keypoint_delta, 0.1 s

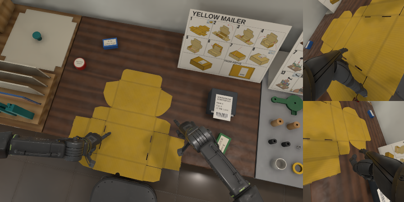R 146 949 125, 20 95 -24, -41 31 86, 0, tips 36 68 75, 23 120 81, 5 30 61, -7 28 54, -17 29 51. L -248 1009 86, -17 95 -25, -54 -30 -79, 74, tips 13 11 103, 23 -121 81, 4 -30 61, -8 -28 54, -17 -29 51. Base. Camera 1830, 0 96 29, 100 0 0

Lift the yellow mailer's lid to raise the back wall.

R512492509510506533504503531t500500500i500500500m500499501r500500501l501500500 L533508463506515520516497519t500500500i500499499m500500501r500500501l501500500 B500500500
